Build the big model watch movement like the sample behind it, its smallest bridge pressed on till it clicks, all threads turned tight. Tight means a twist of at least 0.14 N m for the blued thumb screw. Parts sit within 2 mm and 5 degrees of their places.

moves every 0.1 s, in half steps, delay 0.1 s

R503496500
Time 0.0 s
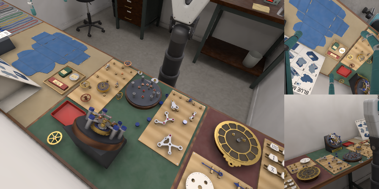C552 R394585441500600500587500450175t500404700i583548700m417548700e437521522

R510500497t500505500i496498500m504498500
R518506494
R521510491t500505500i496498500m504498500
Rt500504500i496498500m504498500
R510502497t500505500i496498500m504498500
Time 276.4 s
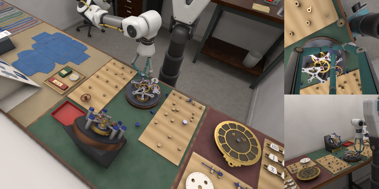C552 R513651403500600500600500503013t500487698i511502697m491511699e443595454

Rt500499500i501500500m499500500
Rt500499500i501501500m499500500
Rt500499500i501501500m498500500
Rt500499500
R504496499500498500500i499501500
R506486491500492500500
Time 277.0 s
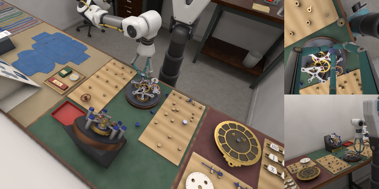C552 R513651403500600500600500503019t500484698i515503698m489512699e443595454

R507474480500482500500t500499500i499502500m499500500e492478470
R510470457500464500500m499501500e493470448
R514474436500446500500t500501500i499501499e492452423
R520482414500428500500t500499500i502503500m497500500e498444408
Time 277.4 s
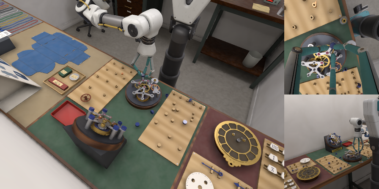C552 R514648399500600500599500514020t500483698i514505698m488513699e443593450

R523488399500414500500t500498501i503504501m496498500e506444402
R525494385498404501500t500497501
R526500377498396501500t500498501i502503501m497498500
R527506371498392501500i501502501
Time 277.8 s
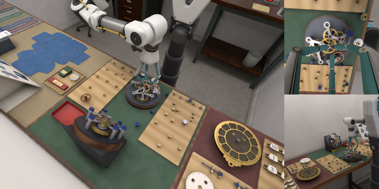C552 R517647383500600500583500556025t500481699i517508699m484511699e444585435

R527514371499390498500
R527524374499392498500t500499500
R524532381499394498500
R523538392497402500500
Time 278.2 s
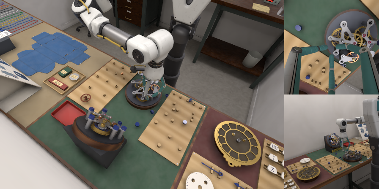C552 R521649363500600501538499593027t500480699i518510699m483510699e451580419

R520538404497412500500
R518532421497428500500
R514526439497442500500
R511516461497462500500
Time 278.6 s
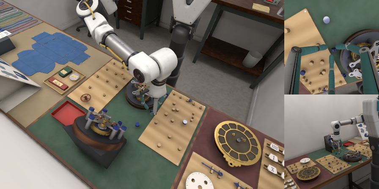C552 R523655348501600501492499600027t500480699i518510699m483510699e458577409

hold
R504502495498492501500
R502498499
hold
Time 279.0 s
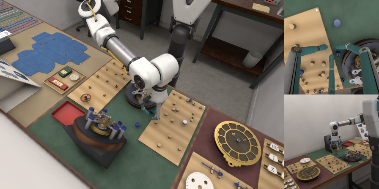C552 R524657344501600500480500598027t500480699i518510699m483510699e461577407

hold
R516496518
R530496535
R538496546
R538496546
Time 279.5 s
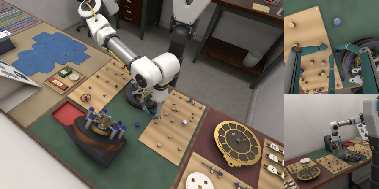C552 R526657346500600500480500598027t500480699i518510699m483510699e461577407

R527496532
R516498518
hold
hold
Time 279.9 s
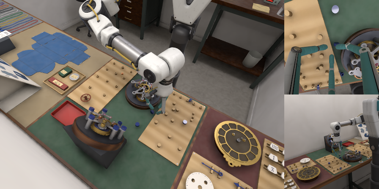C552 R530656352500600500480500598027t500480699i517510699m483510699e461578407

hold
hold
R500508497
R495518494
R490528490
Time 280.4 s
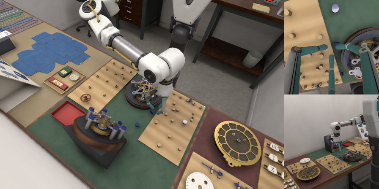C552 R530657352500600500480500598027t500480699i517510699m483510699e461578407

R489530489
R491530492
R496526495
R500522497
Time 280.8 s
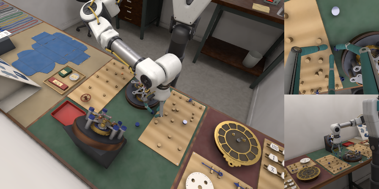C552 R528662350500600500480500598027t500480699i518510699m483510699e461580408

R503516500
R505508504
R506504505
R510498507
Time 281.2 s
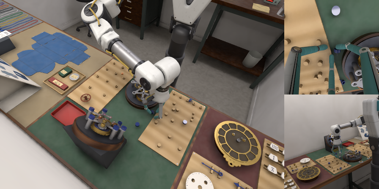C552 R528665350500600500480500598027t500480699i517510699m483510699e462581408

R512496509
R514494512
R515492513
R515492513
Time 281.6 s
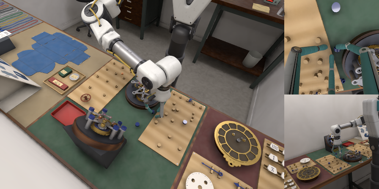C552 R530664351500600500480500598027t500480699i518510699m483510699e462581409

R514492512
R512494509
hold
hold
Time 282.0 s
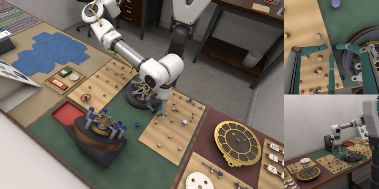C552 R531663353500600500480500598027t500480699i518510699m483510699e462581408

hold
hold
R508486504505504506500t500504500i496498500m503498500
R514476509511506511500
R527470515520510520500t500504500i496498500
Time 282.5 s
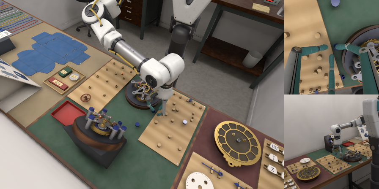C552 R532663353499600501481499598023t500482699i516509699m484509699e463581408

R533474520526514528500t500504500i496498500m503498500
R538478524529516531500t500504500i496498500m503498500
R537482525529516531500t500504500i496498500e587482439
R527486519521512524500t500504500i496497500m503498500e564484456
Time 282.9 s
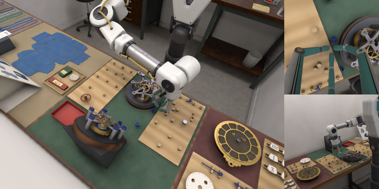C552 R535659357486598515489484598013t500487699i511506699m488507699e472579400

R516490511t500504500i496497500m503498500e538486474
Rt500504500i496497500
Rt500504500i496498500m503498500
Rt500504500i496498500m503498501
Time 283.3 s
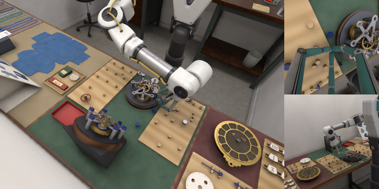C552 R537657359479595522495476597004t500492699i506503700m491505699e480577394

Rt500505500m503498501
R503500500m504498500
R494508499t500502499m502499499
R489518499t500505498i492495497m507496497
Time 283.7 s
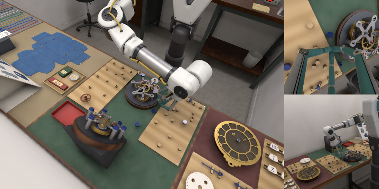C552 R537657359479595522495476597000t500495700i505504700m493504700e480577394

R480526497t500506498
R480528497i492495497
R484528499
R490524503t500505498
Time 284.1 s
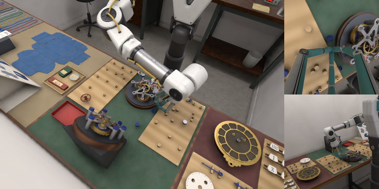C552 R534661359479595523495476597000t500495700i504503700m494503700e479578395

R494520505
R498514504
R500508503
Ri493495497
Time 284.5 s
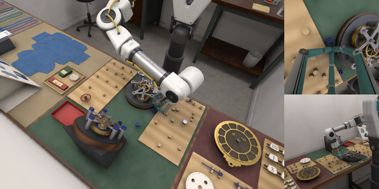C552 R533665360479595523495476597000t500495700i504503700m494503700e478579396

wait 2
Ri493496497
R500500497t500504498
R495500494
R493498490500502500500i494496497
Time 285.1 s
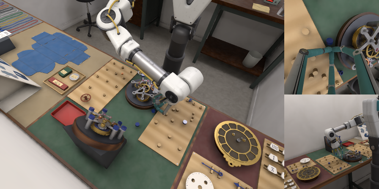C552 R533665360479595522495476597000t500495700i504504700m494503700e478580396

R490498490
R490498490
R490498490
R491498489
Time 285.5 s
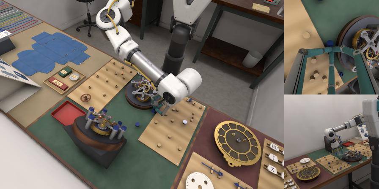C552 R531665358479595523495476597000t500495699i504503700m494503700e478579396

R491498489
R491498489
R490498490
R490498490
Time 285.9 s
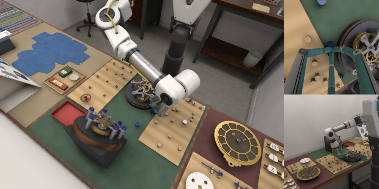C552 R529665356480595523495476597000t500495699i504503700m494503700e478579396

R490498490
R491498492
R491498492
R491498492
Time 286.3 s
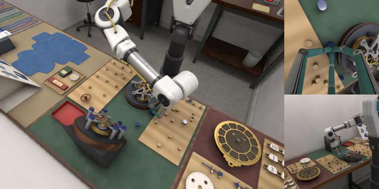C552 R527665355480595523495476597000t500495699i504504700m494503700e477578396

R491498489
R493498490
R495498494
Rt500503499
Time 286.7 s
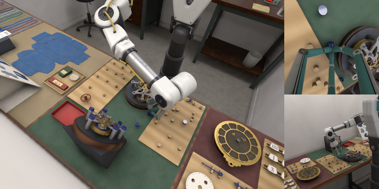C552 R526665353480595523495476597000t500495699i504504700m494503700e477577396

Ri494497498
hold
R503500500t500503498
Ri494497497
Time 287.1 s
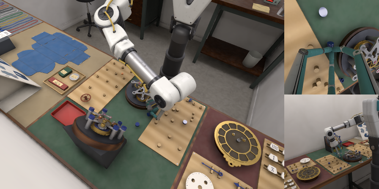C552 R525665353480595523495476597000t500495699i504504700m494503700e477577396

hold
R505496504
R508492504
R511480501
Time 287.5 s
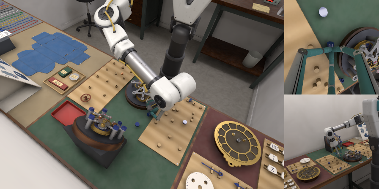C552 R525665353479595523495476597000t500495699i504504700m494503699e477577396

R512468499499498498500i495497498
R509462498495496494500t500499500i499500499m502499499
R501462502490492487500t500495501i504502500m499501500
R493468510481486479500t500488501i511507500m492505500
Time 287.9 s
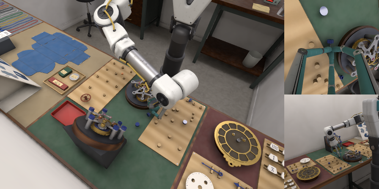C552 R527662352480596522494477597000t500494699i504503700m494503699e476576396

R485474517475482474500t500495500i505504500m496503500
R481478522471480469500t500493500i507504500m493504500
R483482521472482471500t500492500i508504500m492505500
R489486516479488479500t500490500i509504500m491505500
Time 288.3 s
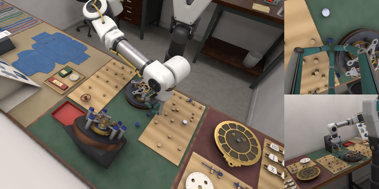C552 R525658353491599509484489598016t500485699i512509700m489506699e464575403

R496492508489492489500
R502496503t500498500
hold
R504498499500500500500i500499500
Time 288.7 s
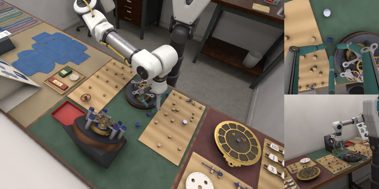C552 R524656355500600500478500598035t500476699i521513700m480511699e456575410

hold
R503498498500504500500t500504500i496498500m503498500
R505500484500514500500t500503499i496498499m504498499
R507500470500522500500t500501500i499500500m501500500
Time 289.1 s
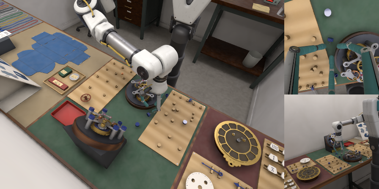C552 R525656354500600500478500598034t500477699i520512700m480511699e456575410

R508500461500526500500t500501500i499499500m501500500
R509500463500524500500t500505499i494496498m506497498
R506500475500518500500t500502500i499499500m501499500
Rt500502499i496498499m503498499
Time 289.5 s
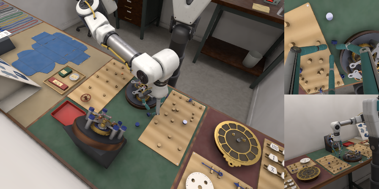C552 R525656349500600500490500599026t500480699i517510699m484510699e459576408

Rt500498501i503502501m497502501
Rm498501501
hold
hold
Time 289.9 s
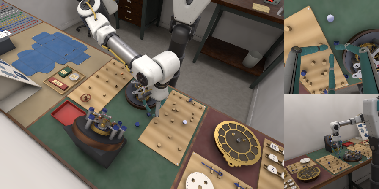C552 R525657348500600500495500600026t500480699i516509699m484509699e460576407

R498508497
R492518493
R486526491
R486530491
R490528493
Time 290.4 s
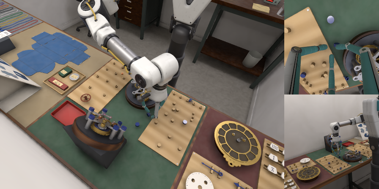C552 R524659347500600500495500600027t500480699i517510699m483510699e460577408

R495526496
R500520497
R503516500
R505508504
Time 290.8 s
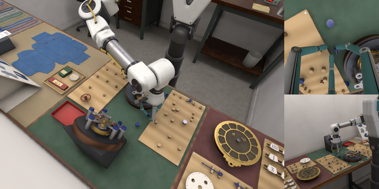C552 R522663346500600500495500600027t500480699i517510699m483510699e460578408

R508504504
R510498507
R514496509
R516494511
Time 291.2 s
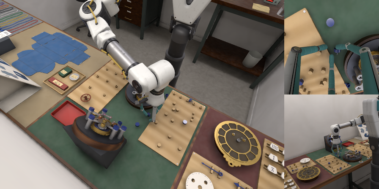C552 R523665346500600500495500600027t500480699i517510699m483510699e461579408

R517492509
R517492509
R514492509
R512494509
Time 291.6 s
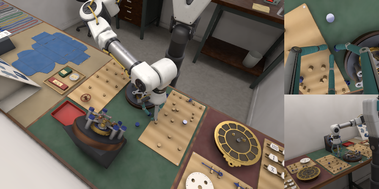C552 R525664348500600500494500600027t500480699i517510699m483510699e461579408

hold
hold
hold
R503498500
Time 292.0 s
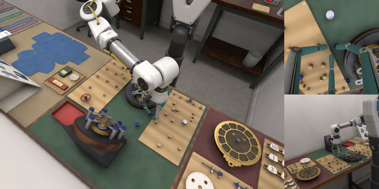C552 R526663349500600500494500600027t500480699i517510699m483510699e461579408

hold
hold
R500490500502502496500
R497480500506502491500
R490478500514504482500
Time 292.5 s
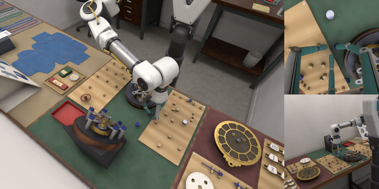C552 R527663348501600501495499600027t500480699i517510699m483510699e461579408

R487480500518504474500
R484486499523506467500
R482488499523508465500
R480490500526508465500
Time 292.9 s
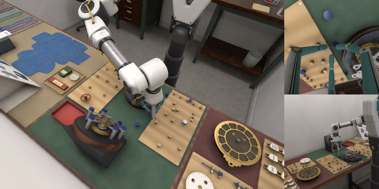C552 R525660349515598510497490599027t500480699i517510699m483510699e459580410

R480492500526508465500
R483492501526506465500
R483492501524506466500
R490494500517504477500
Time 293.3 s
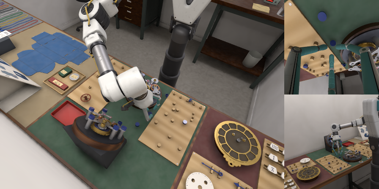C552 R523658350534591523497477597027t500480699i517510699m483510699e459583413

hold
hold
R501498502
hold
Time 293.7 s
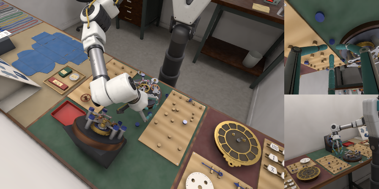C552 R522658350542587527497471596027t500480699i517510699m483510699e460584413

R501498502500500500500
R501500502
R501506502497498500500
R498516501494496499500
R496524501493492500500
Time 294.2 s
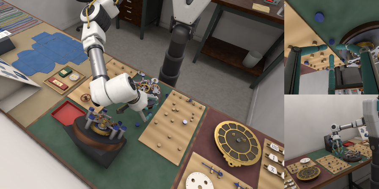C552 R522658350542587527496472596027t500480699i517510699m483510699e460584413

R496528501492492499500
R500528503
R506526505
R510522507
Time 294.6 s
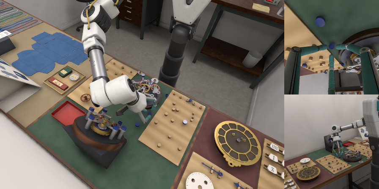C552 R521662350541587525493475597027t500480699i517510699m483510699e460586414

R512518506t500502500i498499500m501499500
R511512504t500504499i496498499m505497499
R508508504t500502500i499499500m501499500
Rt500503499i497498499m504498499
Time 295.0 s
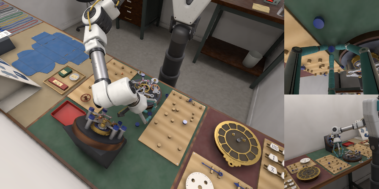C552 R522666351541588525492476597024t500482699i516509699m484509699e460587415

Rt500499501i501500501m498501501
hold
Rt500503501i497499501m503498501
Rt500505500i496498500
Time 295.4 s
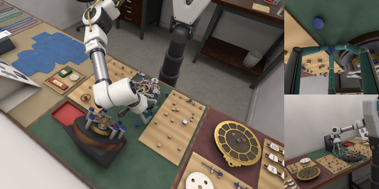C552 R523666351541588525492476597023t500482700i516509699m485509700e461588415

Rt500506500i495498500m505497500
Rt500503499i496498499m504498498
Rt500507497i491494496m510495496
Rt500511496i486491494m515492494
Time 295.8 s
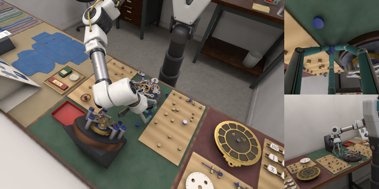C552 R523666351541588525492476597018t500485700i513508700m487507700e461588415

Rt500511496i485491494m515491494
Ri486491494
Rm514492494
hold
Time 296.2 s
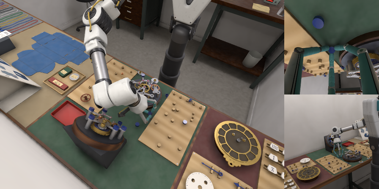C552 R523666351541588525492476597016t500486699i512508699m488507700e461588415

hold
hold
R503496500
R503492500
R503488500
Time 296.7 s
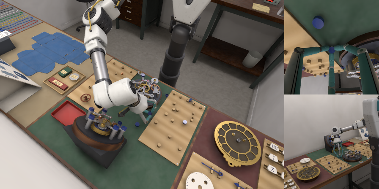C552 R523666351541588525492476597015t500486699i513508699m488507699e461588415

R499476498
R495462496
R489442496
R484426499497496502500
